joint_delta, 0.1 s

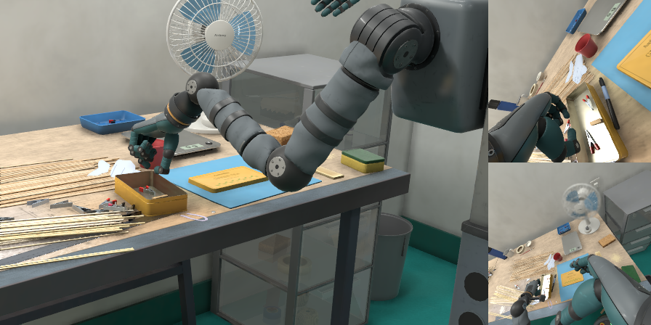R joints 83 48 -38 122 -94 93 -59, 406 -60 428, 6 84 -55, 84 -33 -42, 96, tips 15 -12 123, 21 106 124, 4 106 125, -13 107 122, -28 104 102. L joints 22 17 0 94 4 -77 -7, 522 303 68, 1 28 -96, -100 1 -1, 11, tips 18 -28 107, 18 -65 108, 6 -44 74, -10 -40 66, -21 -39 59. Torso joints 721. Camera -729 1229 584, 69 -66 -30, -67 -74 6

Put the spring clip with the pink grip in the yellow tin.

L504504503503505492496499t500500500i500500500m500500500r500500500l501500500
